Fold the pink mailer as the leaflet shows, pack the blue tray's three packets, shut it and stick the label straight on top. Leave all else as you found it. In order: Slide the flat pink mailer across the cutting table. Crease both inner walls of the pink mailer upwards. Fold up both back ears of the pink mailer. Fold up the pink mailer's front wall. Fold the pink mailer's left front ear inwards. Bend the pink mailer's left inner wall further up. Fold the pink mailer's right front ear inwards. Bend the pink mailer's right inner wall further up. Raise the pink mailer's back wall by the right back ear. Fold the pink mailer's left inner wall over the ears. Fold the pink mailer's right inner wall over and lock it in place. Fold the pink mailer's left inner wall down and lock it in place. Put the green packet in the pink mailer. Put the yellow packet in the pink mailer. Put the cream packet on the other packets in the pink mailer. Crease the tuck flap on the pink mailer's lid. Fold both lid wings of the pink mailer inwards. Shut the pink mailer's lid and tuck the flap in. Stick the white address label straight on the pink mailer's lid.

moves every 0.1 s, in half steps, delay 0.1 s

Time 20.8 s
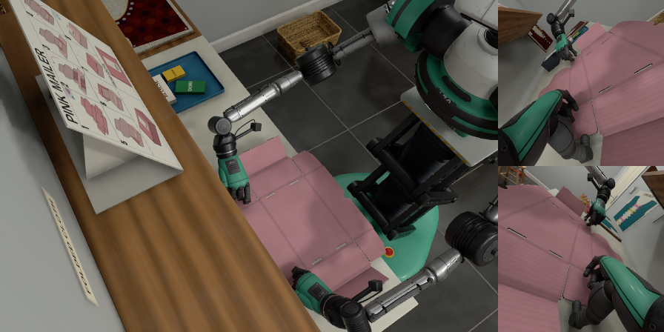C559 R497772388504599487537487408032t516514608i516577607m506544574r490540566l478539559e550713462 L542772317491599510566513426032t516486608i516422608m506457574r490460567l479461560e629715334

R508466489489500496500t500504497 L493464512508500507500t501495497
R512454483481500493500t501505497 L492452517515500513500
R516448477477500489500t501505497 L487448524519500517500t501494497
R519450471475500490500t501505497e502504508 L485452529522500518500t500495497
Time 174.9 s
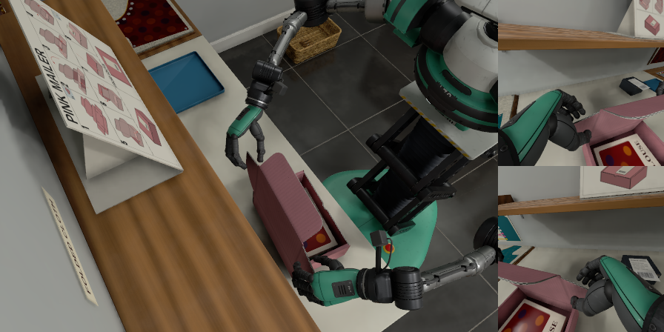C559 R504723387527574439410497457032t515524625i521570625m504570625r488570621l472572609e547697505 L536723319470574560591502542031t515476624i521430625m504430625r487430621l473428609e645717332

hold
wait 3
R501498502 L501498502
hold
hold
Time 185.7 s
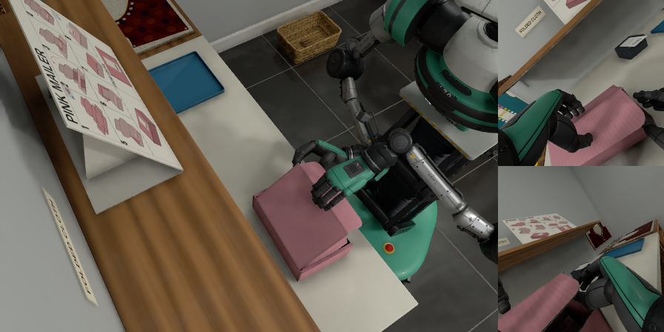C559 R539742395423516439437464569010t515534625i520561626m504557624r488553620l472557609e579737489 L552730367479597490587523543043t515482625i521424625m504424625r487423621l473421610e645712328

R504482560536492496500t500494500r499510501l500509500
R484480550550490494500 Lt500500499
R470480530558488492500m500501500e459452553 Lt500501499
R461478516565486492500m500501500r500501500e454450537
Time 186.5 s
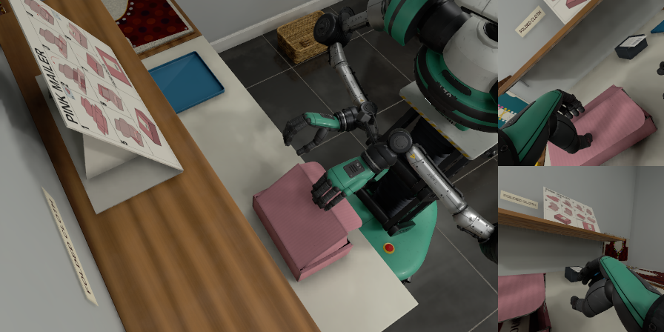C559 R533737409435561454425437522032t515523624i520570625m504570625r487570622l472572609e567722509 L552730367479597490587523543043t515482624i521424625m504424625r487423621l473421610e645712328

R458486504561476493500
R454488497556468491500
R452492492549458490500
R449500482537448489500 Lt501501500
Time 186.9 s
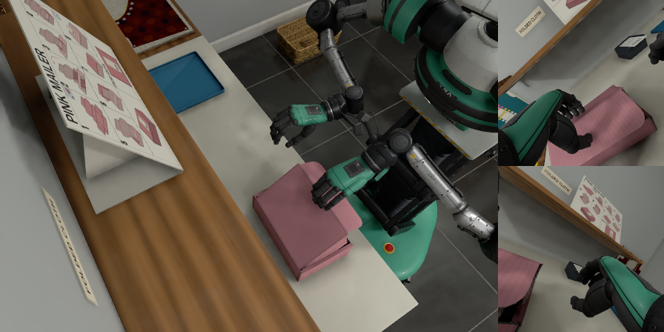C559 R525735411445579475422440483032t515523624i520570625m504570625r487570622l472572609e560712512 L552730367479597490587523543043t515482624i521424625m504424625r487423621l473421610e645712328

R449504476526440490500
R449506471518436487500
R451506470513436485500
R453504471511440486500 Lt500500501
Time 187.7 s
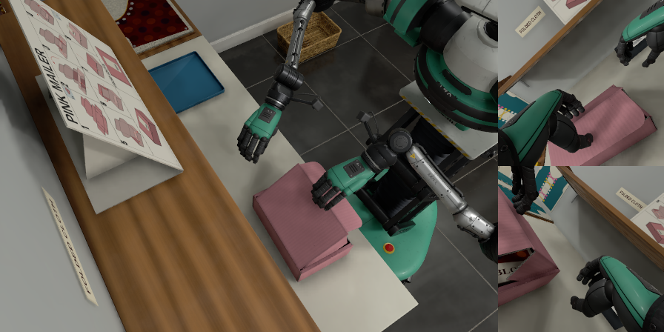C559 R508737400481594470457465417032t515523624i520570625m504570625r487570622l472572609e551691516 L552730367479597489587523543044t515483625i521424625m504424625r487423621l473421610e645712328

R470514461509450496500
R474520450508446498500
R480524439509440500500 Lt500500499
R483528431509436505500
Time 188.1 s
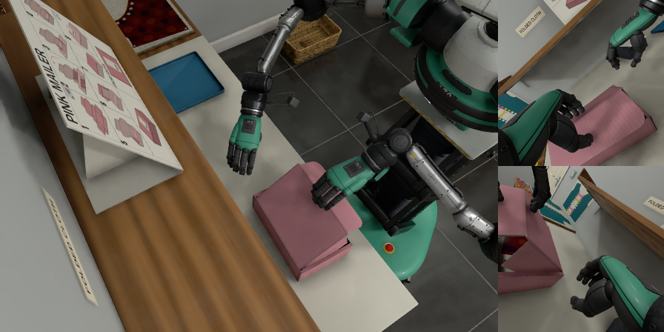C559 R502740392494596472487471405032t515523624i520570625m504570625r487570622l472572609e544692503 L552730367479597489587523543044t515483625i521424625m504424625r487423621l473421610e645712328

R485526432509436505500e480516359
R487524440507446506500e488500362
R486520451506456504500
R497522451506464504500
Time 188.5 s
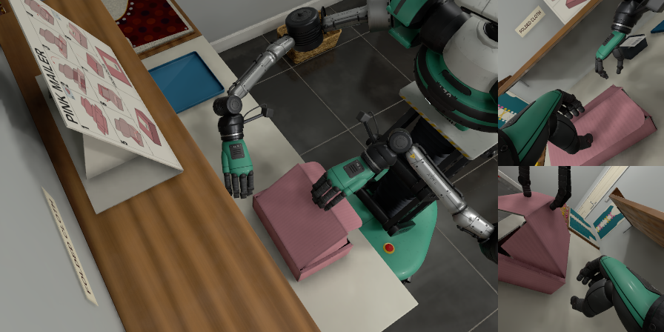C559 R499745379504597477528477407032t515523624i520570625m504570625r487570622l472572609e540696476 L552730367479597489587523543044t515483624i521424625m504424625r487423621l473421610e645713328

R521528437504478503500
R544534420
R557540414
R557536420
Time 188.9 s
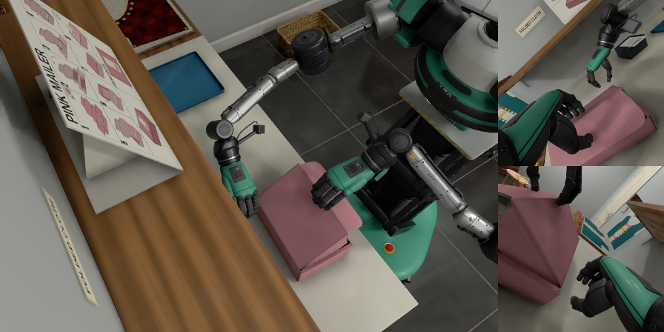C559 R503751366507598480544479413032t515523624i520570625m504570625r487570622l472572609e544695454 L552730367479597489587523543044t515483624i521424625m504424625r487423621l473421610e645712328

R554526441
R548514466 Lt500499501
R529506486 Lt499499501
R510502498
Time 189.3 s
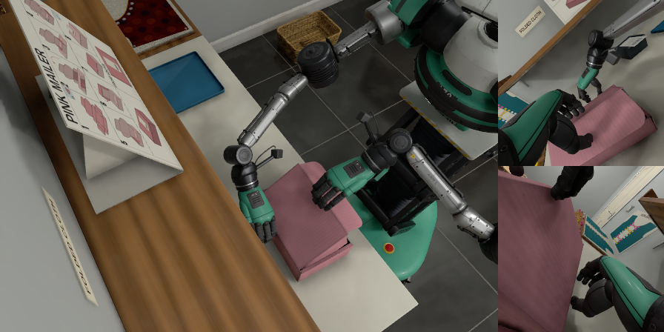C559 R515756354506598480544479413032t515523624i520570625m504570625r487570622l472572609e548698448 L552730367479597490587523543044t516483624i521424625m504424625r487423621l473421610e645712328

hold
hold
L505512496496494511500
L507522492491490522500
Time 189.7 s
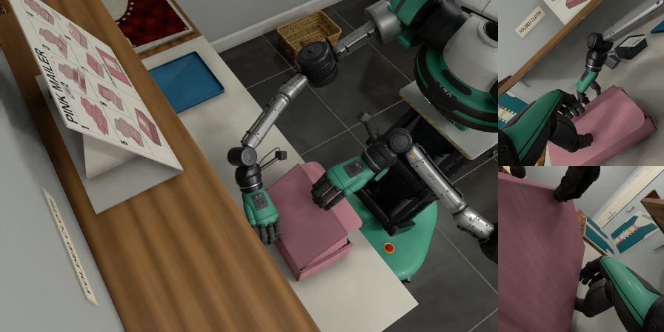C559 R516757353506598480544479412032t515523624i520570625m504570625r487570622l472572609e547699449 L552730367479597490587523543043t515482625i521424625m504424625r487423621l473421610e645712328

L506526493487492528500
L499524494486496527500t499500499
Ri501500500 L490526494488500521500e517508499
Re496492500 L481528489493500512500e506504499
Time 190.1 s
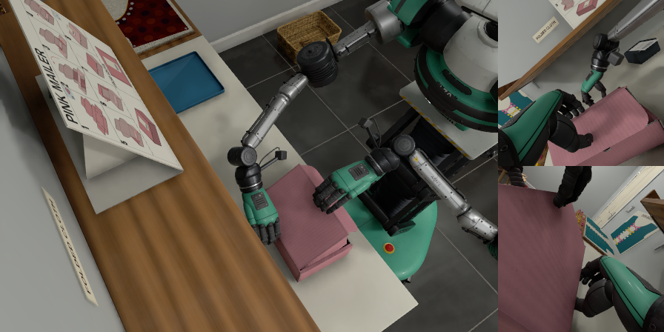C559 R516757354506598480544479412032t515523624i520570625m504570625r487570622l472572609e547699449 L552734366465592481580540545044t515483625i521424625m504424625r487423621l473421610e651716328

L475526485498500501500
L475520485504500494500
L485522492501500497500t500496500
L499524498496500506500
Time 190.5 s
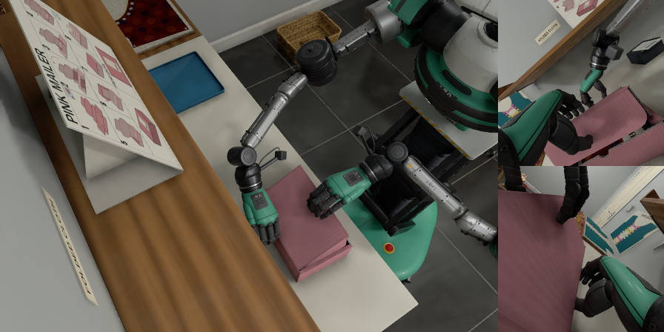C559 R515757354506598480543479412032t515523624i521570625m504570625r487570622l472572609e547698449 L548739364462590479579543544046t515485624i521424625m504424625r487423621l473421610e650716329

L509526505494500512500t500495500
L512522506494500512500t500495500
Ri501499501 L509516505t500497500i500501500r500502500
Lt501499500r500506500l500506500
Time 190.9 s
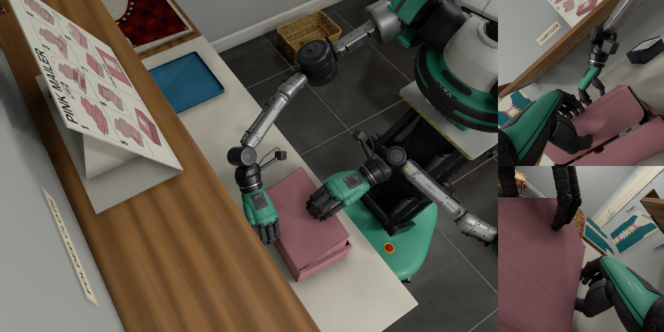C559 R515757353506598480543479412032t515523624i521570625m504570625r487570622l472572609e547698449 L549743364458588477577548542046t514484624i521423625m504423625r487423621l473421610e653718329

hold
Lr500501500
hold
Ri500499499
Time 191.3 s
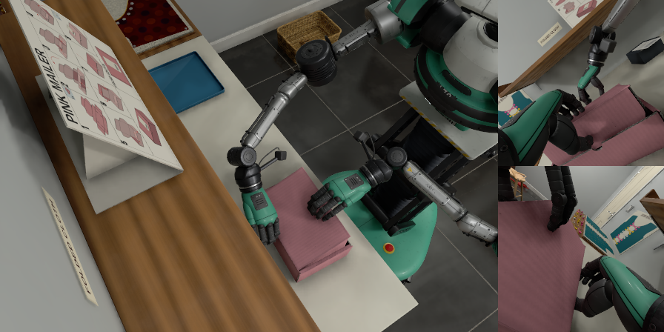C559 R515757353506598480543479412032t515523624i521570626m504570625r487570622l472572609e547698449 L550744364457587477577549542048t515486624i521423625m504423625r487427622l473427610e654719330

L503502501501500497500
L510506506505500491500
L515510508509500482500r500499500
L516512510516500473500
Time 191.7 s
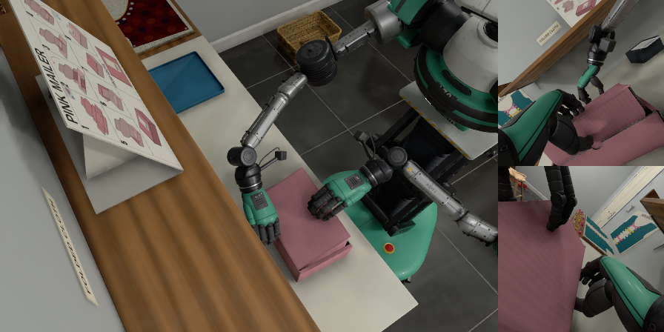C559 R516757353506598480543479412031t515523624i521569625m504570625r487570622l472572609e547698449 L550744365459588478578547542048t515486624i521423625m504422625r487425622l473427610e654718330

L512514507518500467500r500501500e481490498
L512520507518500467500r500501500e481490498
L510520506513500476500i500501500r500498500l500494500
L506512504507500488500m500503500
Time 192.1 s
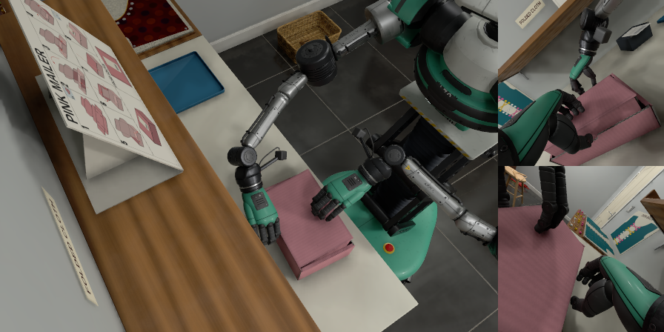C559 R516757354506598480544479412031t515523624i521569625m504570625r487570622l472572609e547698449 L554747367478597488585526547046t515483624i521424625m504421625r487426622l473427610e651717329

Lm500504500
hold
Lm500505500
L501504502501500497500m500506500
L503508501503500496500
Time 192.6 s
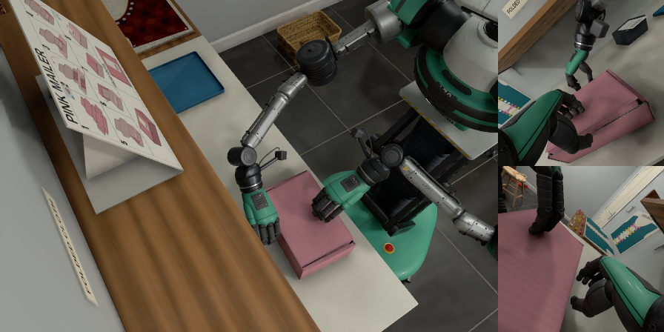C559 R516757354506598480544479412031t515523624i521569625m504570625r487570622l472572609e547698449 L555748367483598491586520547046t515483624i521424625m504421625r487423622l473421610e650717330

L505514502504500494500m500507499
L506520504504500494500
L506520504505500491500i500499500m500508499
L506522504
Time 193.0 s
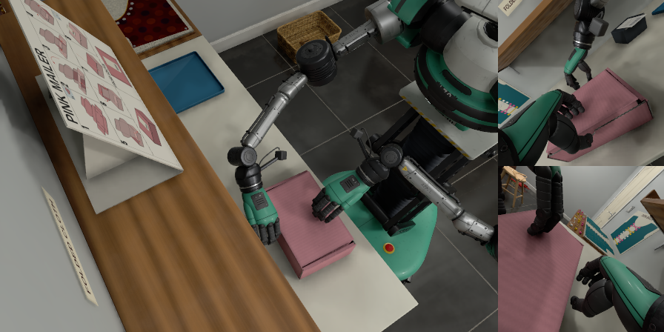C559 R516757354506598480544479413031t515523624i521569625m504570625r487570622l472572609e547698449 L555749367485598492586518547046t515483624i521424625m504421625r487423622l473421610e650717330

Lm501510499
Li500501500
Lm501511499
Lm501512499
L505516502
L505508502504504494500m501513499
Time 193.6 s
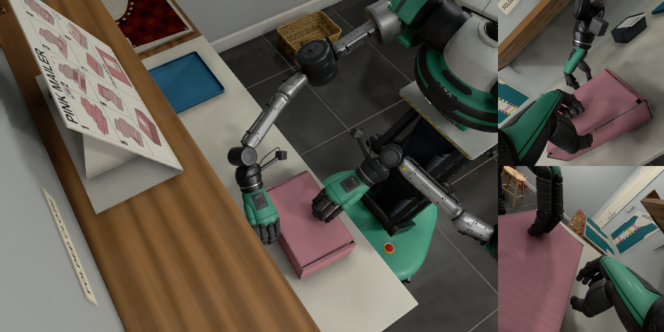C559 R516757354506598480544479413031t515523624i521569625m504570625r487570622l472572609e547698449 L555749368485599492586517548046t515483624i521423625m504420625r487423622l473421610e650717330

L505500502502506495500
L504492500503506496500m500511499
L504484498
L504474500m500503500
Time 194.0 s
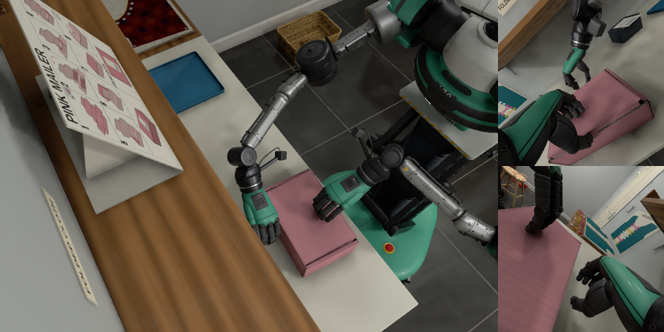C559 R516757354506598480544479412031t515523624i521569625m504570625r487570622l472572609e547698449 L556748368487599493588515545041t515483624i521424625m505430625r487423622l473421610e650716329

L506470504m500494501
L506478504m500492501
Lm499492501
hold
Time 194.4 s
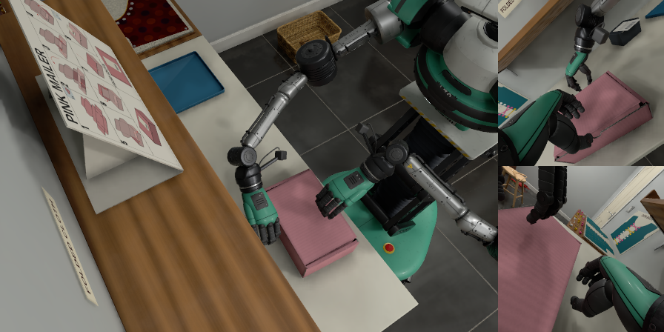C559 R516757354506598480544479412031t515523624i521569625m504570625r487570622l472572609e547698449 L557743368487599494588514545042t515483624i521424625m505428625r487423622l473421610e650715328

hold
L500492500m500499500
R500500500 L500488500
L500488500
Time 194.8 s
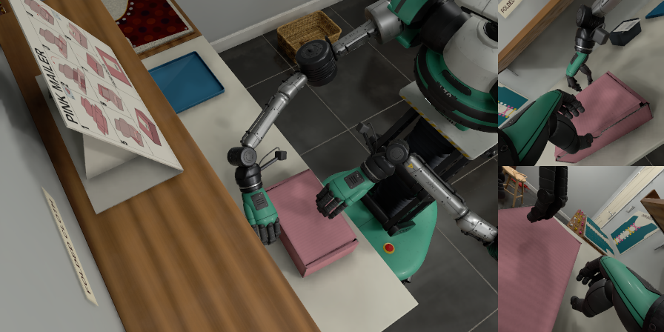C559 R516757353506598480544479412031t515523624i521569625m504570625r487570622l472572609e547698449 L557743368487599494588514545044t515483624i521424625m504424626r487423622l473421610e650715328

hold
hold
hold
R507496506 L505514506491500513500
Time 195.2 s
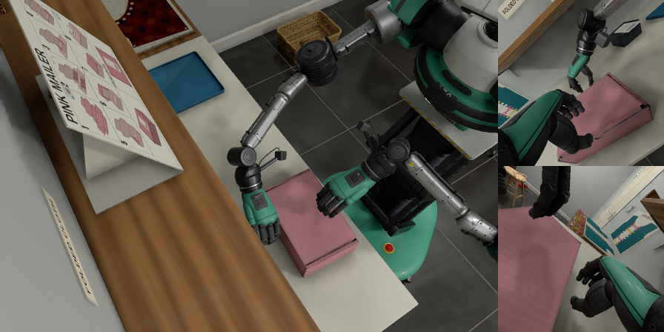C559 R516757353506598480544479412031t515523624i521569625m504570625r487570622l472572609e547698449 L557741368487599494588514545044t515483624i521424625m504424625r487423622l473421610e649715328

R515492513500502500500 L510526511484498527500
R520490519500504500500 L511536515481498535500
R520488519 L509534514485498534500
R515494513 L499526507490500520500
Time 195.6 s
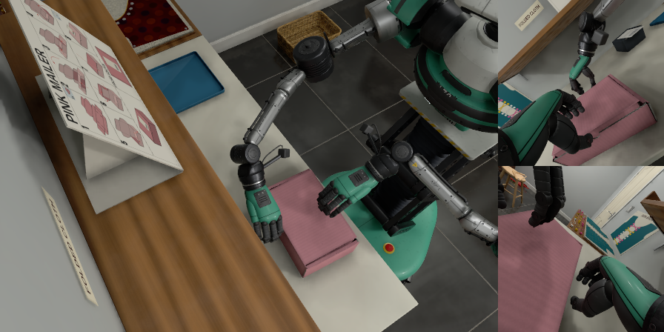C559 R518756355505598480543479412031t515523624i521569625m504570625r487570622l472572609e545699455 L558746369473595486585531544044t515483624i521424625m504424625r487423622l473421610e654718329

L489516496
L485508492
L488504493
R500498500
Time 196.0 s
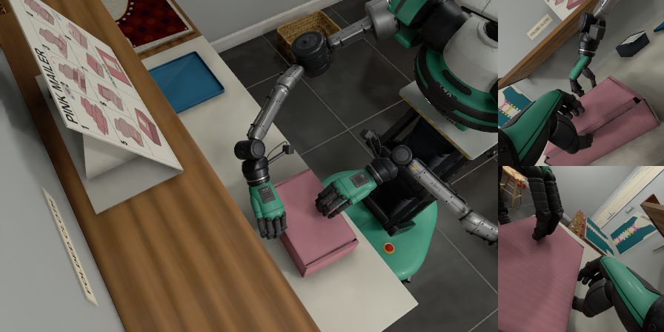C559 R520755357505598480542479412031t515523624i521569625m504570625r487570622l472572609e544700459 L556749369465592481582540542044t515483624i521424625m504424625r487423622l473421610e656720330

L497498499t500499500
hold
Lt500498500
Ri500501500
L497500499
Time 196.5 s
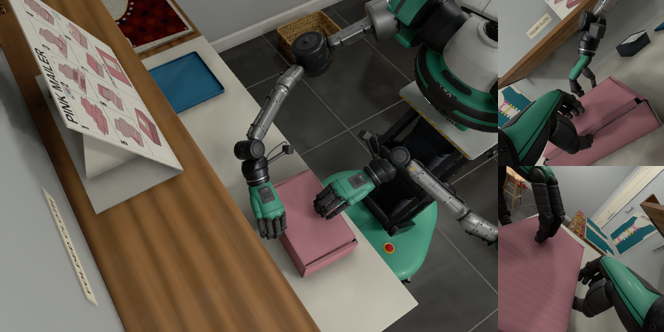C559 R520755357506598480542479412031t515523624i521569625m504570625r487570622l472572609e544700458 L555749369465592481582540542045t515484624i521424625m504424625r487423622l473421610e656720330

L495496498501500497500
L491492495504500494500t500497500
L491486495506500488500
L490480494508500485500e477484493
